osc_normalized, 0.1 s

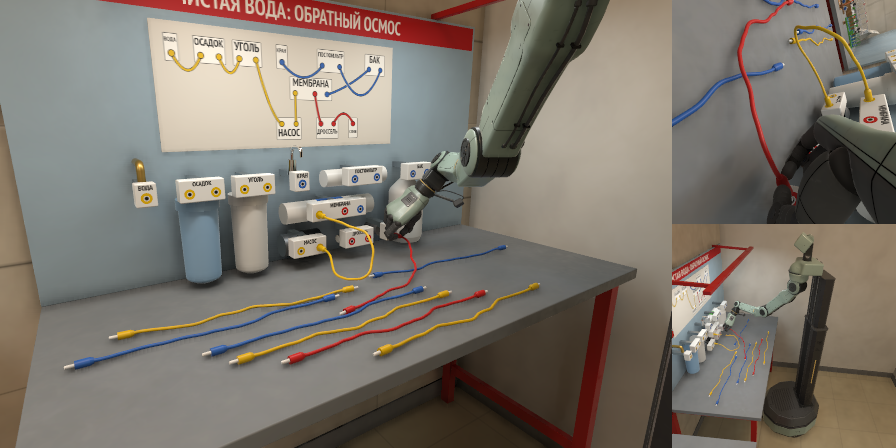R 603 -420 57, 47 -30 -83, 29 94 -17, 3, tips 23 40 129, 24 69 131, 8 54 76, -14 52 67. Base. Camera -41 609 396, 64 -73 -24, -76 -65 -1

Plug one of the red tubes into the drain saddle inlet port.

[0.005, -0.002, 0.000, 0.000, 0.000, 0.000, 1.00, 0.000, 0.000, 0.000, 0.000, 0.000, 0.000, 0.000, 0.000, 0.000, 0.000, 0.000, 0.000, 0.000, 0.000, 0.000]
